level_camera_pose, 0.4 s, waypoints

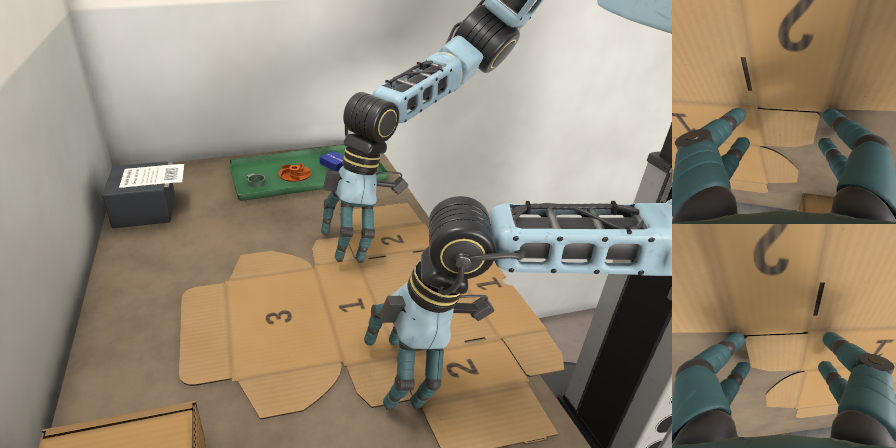R 8 530 748, -21 96 -17, 26 -11 -96, 81, tips 19 -49 131, 19 48 131, -19 48 131, -19 -48 131. L 71 530 465, -26 96 6, 20 11 -97, 80, tips 19 48 131, 19 -48 131, -19 -48 131, -19 48 131. Base. Camera 554, 0 55 83, 100 1 0
R502632437479596483526489404081t500500500i500500500m500500500r500500500 L518632366474596506520511403080t500500500i500500500m500500500r500500500 B500500500

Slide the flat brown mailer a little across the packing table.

R503628436480596483526488404080t500502500i500501500 L519628367474596506519511402080t500499501r500501500
